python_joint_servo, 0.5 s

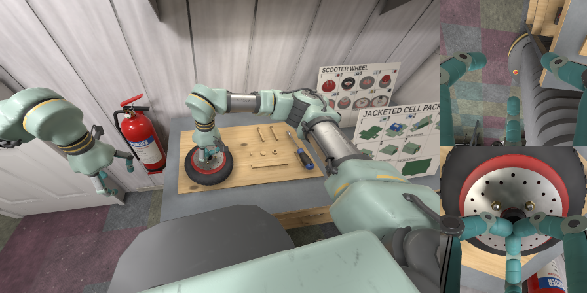R joints 82 21 -84 103 -136 116 134, 465 -50 88, 0 0 -100, 2 100 0, 2, tips 0 -10 131, 8 4 130, -7 4 130. L joints 98 54 -94 127 -120 108 -19, 393 241 149, 1 0 -100, 54 -84 0, 70, tips 0 43 147, 37 -21 147, -37 -21 147. Torso joints 391. Base. Head -13 49. Camera 102 -16 562, 63 -14 -76, -22 -98 0
right.servo_j([1.426, 0.369, -1.466, 1.801, -2.374, 2.028, 2.332])
right.gripper.move(0.002)
right.move_thumb(0.000, -0.010, 0.131)
right.move_index(0.008, 0.004, 0.130)
right.move_middle(-0.007, 0.004, 0.130)
left.servo_j([1.718, 0.950, -1.643, 2.220, -2.087, 1.887, -0.337])
left.gripper.move(0.070)
left.move_thumb(0.000, 0.043, 0.147)
left.move_index(0.037, -0.021, 0.147)
left.move_middle(-0.037, -0.021, 0.147)
torso.move(0.391)
base.move(0.000, 0.000, 0.000)
head.move(-0.220, 0.861)

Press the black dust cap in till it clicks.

right.servo_j([1.393, 0.366, -1.479, 1.787, -2.394, 2.001, 2.335])
right.gripper.move(0.010)
right.move_thumb(0.000, -0.012, 0.132)
right.move_index(0.011, 0.007, 0.133)
right.move_middle(-0.011, 0.006, 0.133)
left.servo_j([1.717, 0.949, -1.644, 2.214, -2.087, 1.887, -0.341])
